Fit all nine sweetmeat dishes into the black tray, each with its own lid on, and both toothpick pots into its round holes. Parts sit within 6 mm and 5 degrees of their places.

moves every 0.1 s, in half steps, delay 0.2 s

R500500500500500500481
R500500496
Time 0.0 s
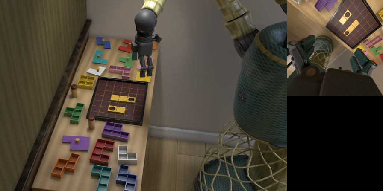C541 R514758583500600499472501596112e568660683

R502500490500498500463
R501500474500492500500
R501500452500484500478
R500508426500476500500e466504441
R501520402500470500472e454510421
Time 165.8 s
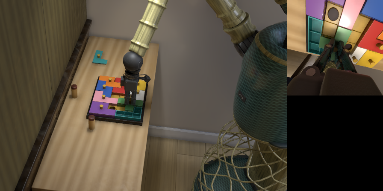C541 R505812590500600500510500599011e555661647

R500506500
hold
hold
R500500500
hold
hold
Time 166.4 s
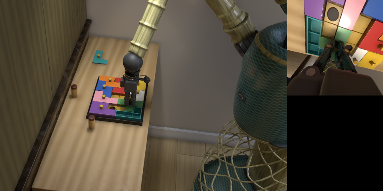C541 R505814590500600500510500599011e554661647

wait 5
R500500500500500500515
hold
hold
hold
R500500498
R502496498
R502488500
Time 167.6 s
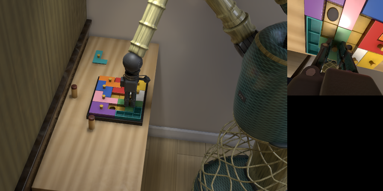C541 R505814591500600500510500599026e554661647

R500472502
R498462506502502500500
R491468520502508500500
R483482538500518500500
R470492565498530500500e509498540
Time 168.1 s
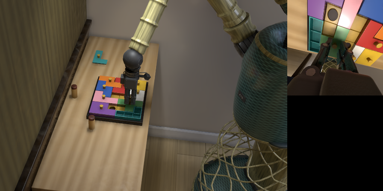C541 R505809591500600500511500599027e557659648

R456496589500540500500e507502546
R451500605500548500500e505504546
R449500611500552500500e505504542
R447498613502552502500e505506540
R449498613502552502500
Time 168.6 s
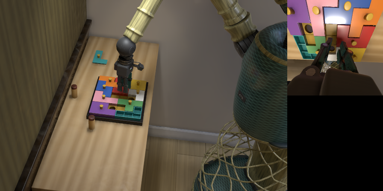C541 R496806611501600500541500591027e560658659

R447498613502552500500
R447498611502552500500e497512532
R447500611500552502500
R447500613500552502500
R447500611502550500500e489520524
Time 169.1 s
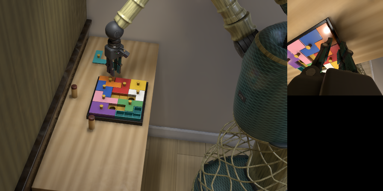C541 R482806643501600500580499560027e560661671

R447500609502550500500e485524524
R447506609502550502500e481528523
R451514605502548502500e477534521
R456520589500542500500
R466524571500534502500
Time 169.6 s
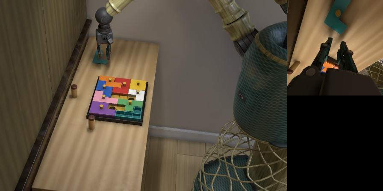C541 R468807674500600500599500516027e557668679

R479520543502520502500
R493516520502510500500
R496506504
hold
hold
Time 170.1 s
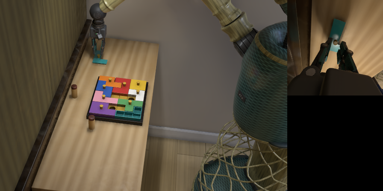C541 R460813691501600500599499489027e551676683

R502500498
hold
hold
R502500498
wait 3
R502508500
R502518500500500502500
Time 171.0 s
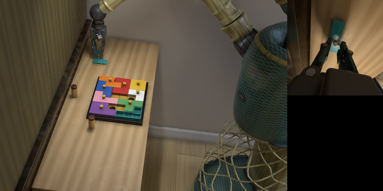C541 R460813691500600500599500489027e551676682

R502526500
R502528502
R502524500500498500500
R500516498
R500508498
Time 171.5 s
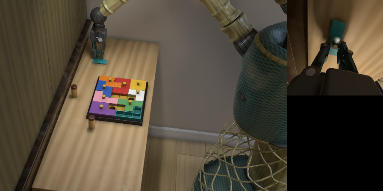C541 R461819692500600500599500489027e549678683

R502502500
R502500500
hold
R500498498500500500473
hold
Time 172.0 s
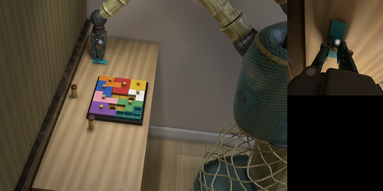C541 R461822692500600500599500490027e548680683

hold
hold
hold
hold
hold
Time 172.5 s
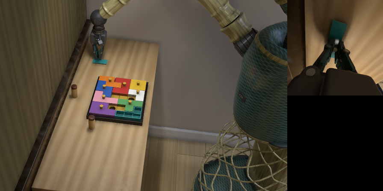C541 R461822692500600500599500490011e548680683

hold
hold
R500496500
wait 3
R502492498e506496508
R502482496
R506464488500496500500
R513448474500490500500
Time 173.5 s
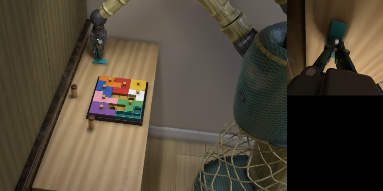C541 R461821692500600500599500490011e548680683

R523438447500480500500
R534440425500472500500
R540452407502464500500e533454475
R543466395500460500500
R545482393500458498500
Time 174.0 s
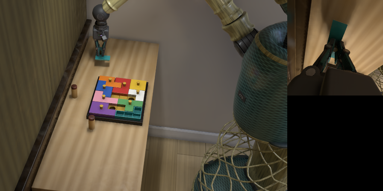C541 R465808681499600500600501504011e556669680

R545494391500458498500e511478472
R543498391500458498500e507484474
R545500393498458500500e505484470
R545500391498458500500e503486468
R545498391500460498500e501490468
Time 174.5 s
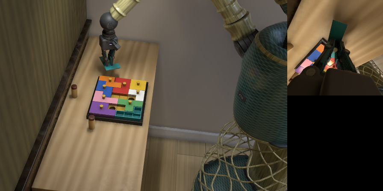C541 R476803651500600501591500542011e561661671

R545500393500460498500
R543500393498458500500
R543500391498458500500e497494462
R545500391500458498500e493498462
R545500393500458498500e493500460
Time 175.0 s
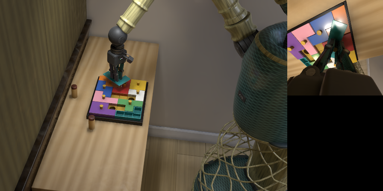C541 R488803621499600500567500574011e561657660

R543498393498458500500e493500458
R543498393498460500500e491502456
R543500397500462498500e491504456
R538502411500466500500e491506462
R528500429498472500500e491506470
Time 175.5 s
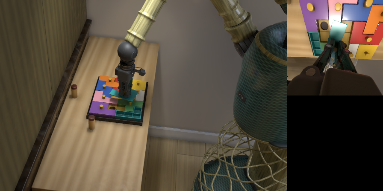C541 R499803591500600500533500594011e559656647

R519506455498482498500e491508480
R507514478498492500500e490510486
R502522492
R500524498500500500500
R500522500
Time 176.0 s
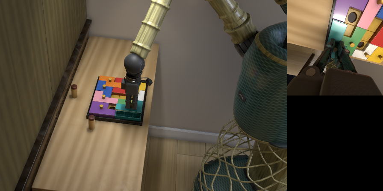C541 R506805575500600500511500599011e557658638

R500518500
hold
hold
R500498500
R500500500
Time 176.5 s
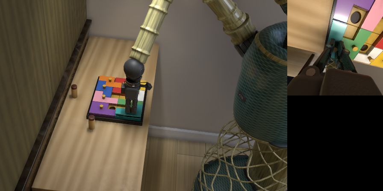C541 R506810574500600500511500599011e554660635

hold
hold
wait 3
R500500502
hold
hold
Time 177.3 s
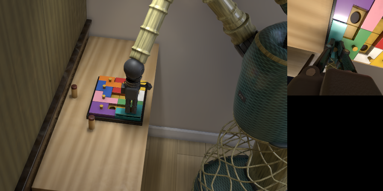C541 R506810574500600500511500599011e554660635

hold
R502502498
R502506500500498500500
R502508500
R500508500
R500508498
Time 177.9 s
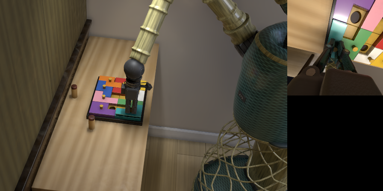C541 R506811575500600500511500599011e554661635

R500508498
R500508500
R502506500
hold
hold
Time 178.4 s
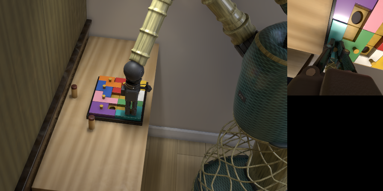C541 R506814575500600500510500599011e553662634

R502502500500500500515
hold
hold
R500502498
hold
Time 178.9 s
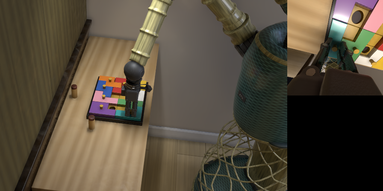C541 R506814575500600499510501599027e553662634

R500496498
R500488498
R496470498e509490520
R492452496
R476446491500496500500
R457448481500492500500
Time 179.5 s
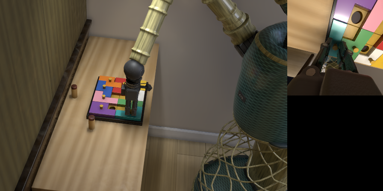C541 R506812574500600500510500599027e554661636

R435462472500488500500
R419480466500486500515e462538499
R413492462500486500500e454550491
R411500464500484500500
R413502462500484500500
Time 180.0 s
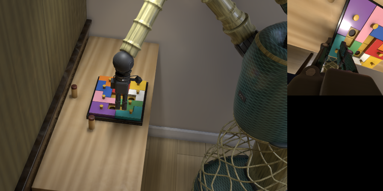C541 R492799569500600500502500600029e551663639

R415504462500486502500
R425508466500488502500e461550475
R439514474500490502500
R462516485498492502500
R480512493
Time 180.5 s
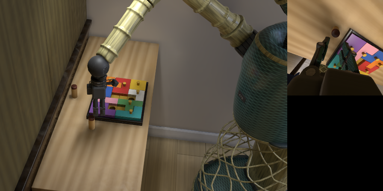C541 R468800560501600500489500599042e539678633

R492506496
hold
hold
hold
R502508500
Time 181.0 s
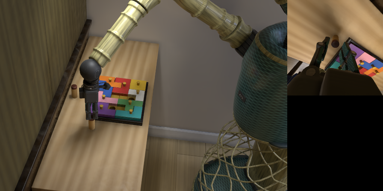C541 R462803558500600500485500599042e535683631

R500520500
R500530500
R500532500502498500500
R500526500
R500518498500500500500
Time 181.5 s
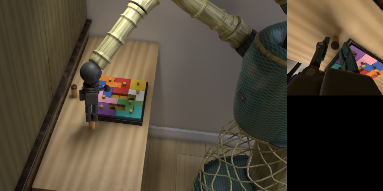C541 R462807558500600500485500599042e534685630

R500510500
hold
R502500500
R502500498500500500460
R500500500500500500460
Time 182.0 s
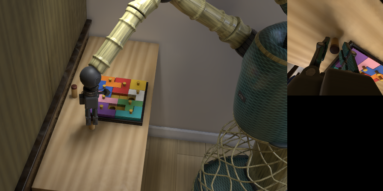C541 R462812558500600500485500599042e533687628

R500498500500500500460
hold
hold
hold
hold
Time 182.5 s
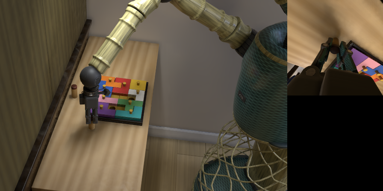C541 R462811558500600500485500599025e533687628

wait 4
R500492500
R502482500
R506466506500496500500
R512452514500492500500e515474530
R521442527500486500500e519466548
R531442539500480498500e525462557
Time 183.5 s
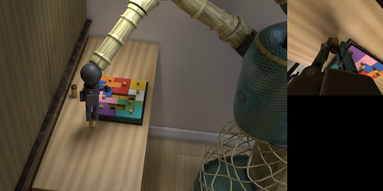C541 R463806559500600500483500598025e535684630

R537452549500476498500e526464563
R541468555500472500500e526470569
R543484555500470500500e522478567
R543494555502470498500e518486566
R541498555502472498500
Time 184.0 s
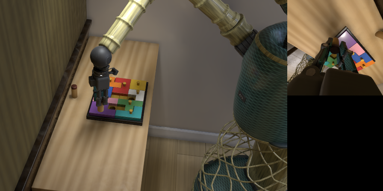C541 R472794571499600499461500592025e542675646

R539502551500474498500
R531506541500478500500
R523512531502482500500
R514520518502490498500
R506524508
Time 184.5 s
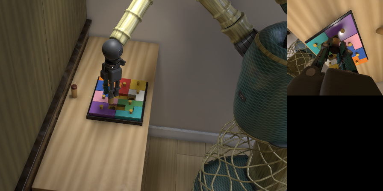C541 R483795584500600499440500580025e547672662

R502522502500500500500
R500516500e494510502
R500508498
hold
hold
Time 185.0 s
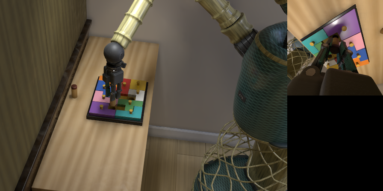C541 R484800586500600500438500578025e546674663

R502500500
hold
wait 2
R500502500
R502508500
R502510500
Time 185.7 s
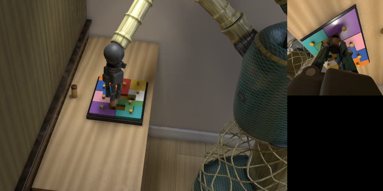C541 R484800586500600500438500578025e545674663

R500510498
R500508498
R500508500
R500508500
R500510500
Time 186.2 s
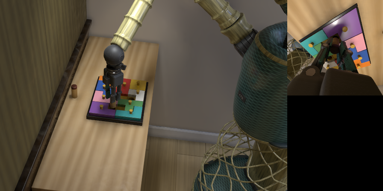C541 R484803586500600500438500578025e545675663

R500510500
R500510500
R502510500
R502508500
R500508500
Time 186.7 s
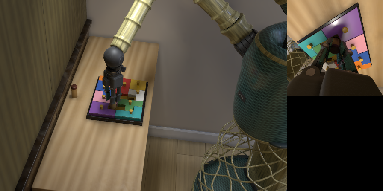C541 R484806586500600500438500578025e544676662

R500512500
R500514500
R502510500
R502504500
R502502500
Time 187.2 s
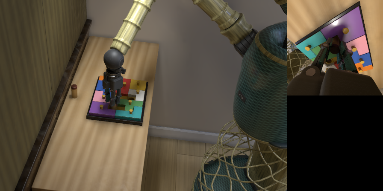C541 R484808586500600500438500578025e543677661

hold
hold
hold
R502500500500500500517
hold
hold
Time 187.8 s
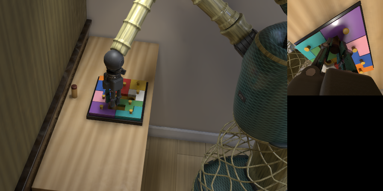C541 R484809586500600500438500578025e542677661

R500498498
R500496498
R500490500
R498476500500498500500e506494510
R498460500e510490516
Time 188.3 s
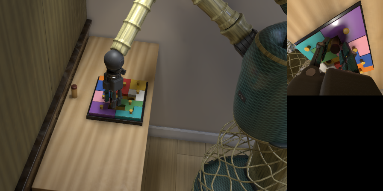C541 R484809586500600500438500578042e542677661

R486458506500494500500e509494520
R468464517500484500500e501508526
R443476525500474500500e489526530
R421490536500464500500e477544533
R405498544500456500500e471554531
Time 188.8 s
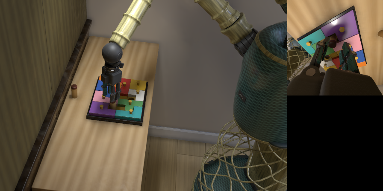C541 R481800588500600500433500574042e544676666

R399500547500452500500e469558525
R397502549500452500500e468560519
R397502549500452502500e468560513
R407506542500456502500e470556505
R423512536500462502500
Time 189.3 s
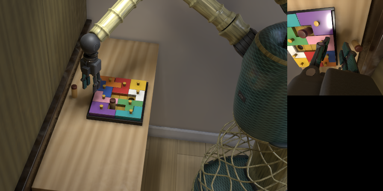C541 R456799600501600500409501542042e537691673

R445514525500472502500
R468514513500484502500
R484512504
hold
hold
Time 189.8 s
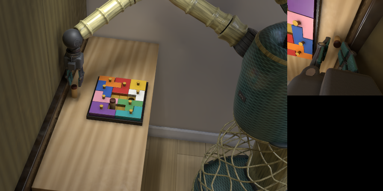C541 R438801609500600499401501512039e531702673

R494510502502500500500
hold
hold
hold
R496520502
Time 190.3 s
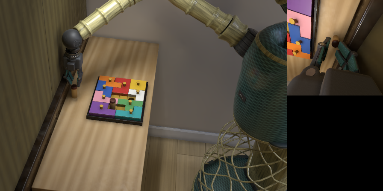C541 R437802610499600500401499511038e530702673

R496530504
R496546504502502498500
R496558504
R498558504
R500558504
